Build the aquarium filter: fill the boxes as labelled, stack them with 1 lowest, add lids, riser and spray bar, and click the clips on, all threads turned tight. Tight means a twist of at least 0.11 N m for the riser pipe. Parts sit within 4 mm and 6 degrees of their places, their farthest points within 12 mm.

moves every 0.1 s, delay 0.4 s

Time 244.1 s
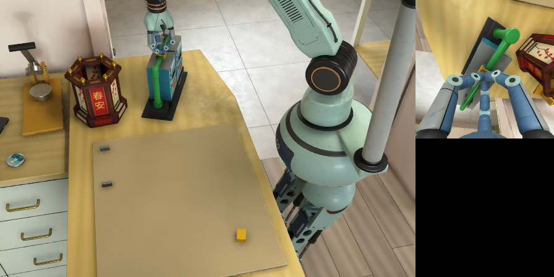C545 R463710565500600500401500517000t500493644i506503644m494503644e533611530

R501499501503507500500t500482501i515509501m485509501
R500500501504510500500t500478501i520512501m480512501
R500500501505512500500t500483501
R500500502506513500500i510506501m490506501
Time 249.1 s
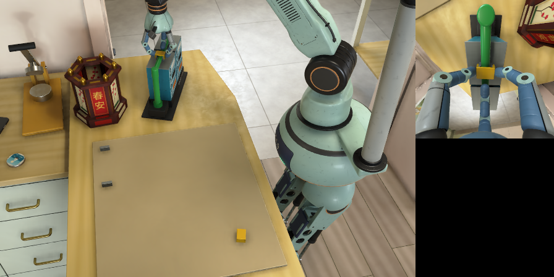C545 R463712568500600500422500563035t500474646i522516646m481511640e532612531

R500499500i502499500m498501503
hold
Rm498501501
R500499500
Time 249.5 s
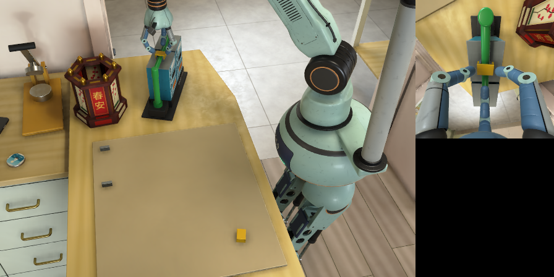C545 R463709568500600500422500563042t500471646i525516646m476514643e533612531

R501494498m499500501
R502489495500498500500
R508488482500492500500
R513490469500487500500
R516495461500484500500t500503499i495497498m505497498
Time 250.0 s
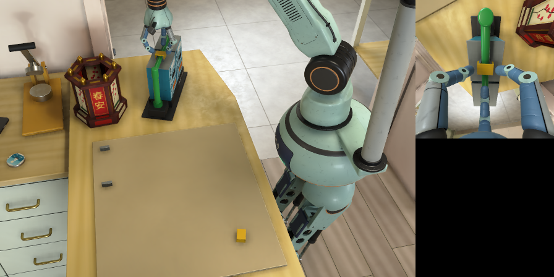C545 R463709568500600500422500563045t500470646i526516646m474515646e533611531

R518501457500483500500t500500501i500499500m501500500
R519505453499481500500t500503500i496497499m505498499
R520507450499479500500t500499501i502501501m499501501
R522509446499477499500
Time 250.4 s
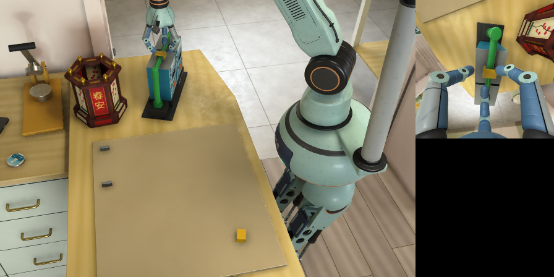C545 R466704560500600500416500554045t500470646i526516646m473515647e538607526

R524509441499476499500
R525510439499475500500
R525512440499475500500m499500500
R525513440499475500500
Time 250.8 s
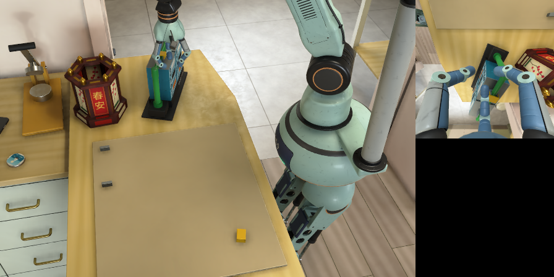C545 R474706540500600500404500527039t500471646i524514646m477514646e546600517

R524514441499476500500
R524516441499475499500
R524517441499476499500
R525518440499476500500
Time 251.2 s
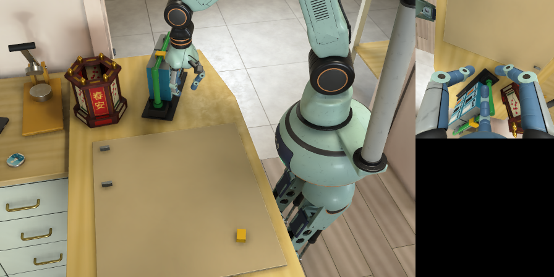C545 R485710514500600500401500490043t500470647i526515646m475515647e554596508

R524519441499476500500
R523521441499476499500
R523522442499476499500
R523523441499476500500
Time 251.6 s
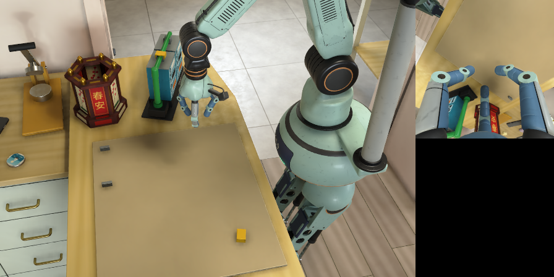C545 R496717488500600501411500454043t500470647i526515646m474515647e558595501

R523524442498477500500
R522524445498477499500
R521522448499479499500
R519521451499481500500
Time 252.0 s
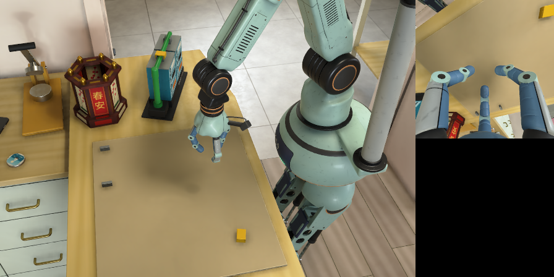C545 R507726462500600501434501425043t500470647i526515646m474515647e555597491

R517520456499482500500
R515520460499484499500
R514520465499486499500
R509516476499490500500
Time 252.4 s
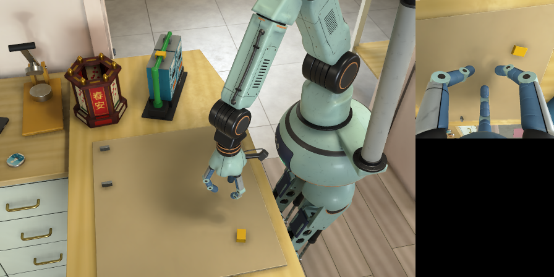C545 R517736438500600501463501407043t500470647i526515646m474515647e551603476

R505512487499495500500
R502507495
hold
hold
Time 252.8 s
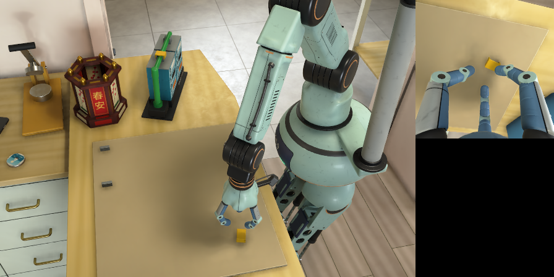C545 R524745421501600501487501401043t500470647i526515646m474515647e549611462

hold
hold
R500503502
R501508503
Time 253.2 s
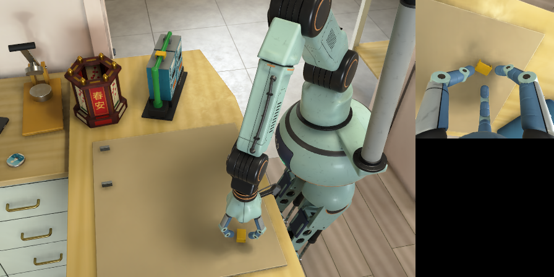C545 R525748417501600500492500400043t500470647i526515646m474515647e549613459

R501512503
R501515502
R500513501
R500508500
R500504500
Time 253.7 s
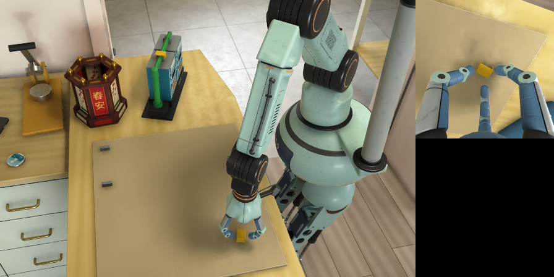C545 R526750418501600500491500400043t500470647i526515646m474515647e548614458

hold
hold
Rt500507500i495497500m505497500
Rt500513500i490494500m510494500
